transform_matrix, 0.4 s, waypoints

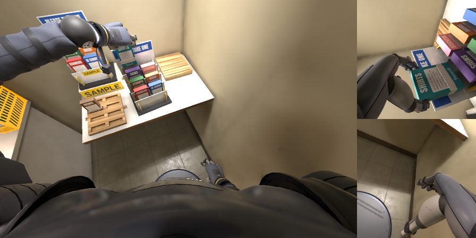R 174 -142 751, -6 11 -99, 100 8 -5, 96, tips 15 -12 123, 21 106 124, 4 106 125, -13 107 122, -28 104 102. L 667 239 1141, 71 35 -60, -44 90 0, 69, tips 15 -4 124, 24 -88 125, 7 -88 125, -10 -43 56, -22 -42 51. Base. Camera 117 -1 1437, 50 -1 -87, -2 -100 0
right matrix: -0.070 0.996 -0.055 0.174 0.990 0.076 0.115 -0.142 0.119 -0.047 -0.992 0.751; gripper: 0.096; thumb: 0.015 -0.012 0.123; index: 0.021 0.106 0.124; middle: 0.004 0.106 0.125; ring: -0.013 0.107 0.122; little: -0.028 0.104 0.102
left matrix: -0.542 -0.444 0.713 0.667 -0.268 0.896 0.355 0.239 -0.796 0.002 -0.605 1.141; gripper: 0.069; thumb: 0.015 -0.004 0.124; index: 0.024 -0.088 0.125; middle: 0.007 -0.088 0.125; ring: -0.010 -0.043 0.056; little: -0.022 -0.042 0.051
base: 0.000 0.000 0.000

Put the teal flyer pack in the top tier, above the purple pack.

right matrix: -0.070 0.996 -0.055 0.174 0.990 0.076 0.115 -0.143 0.119 -0.047 -0.992 0.751
left matrix: -0.550 -0.441 0.709 0.669 -0.272 0.897 0.347 0.240 -0.790 -0.002 -0.614 1.107; gripper: 0.055; thumb: 0.015 -0.020 0.124; index: 0.024 -0.081 0.125; middle: 0.006 -0.080 0.124; ring: -0.011 -0.043 0.056
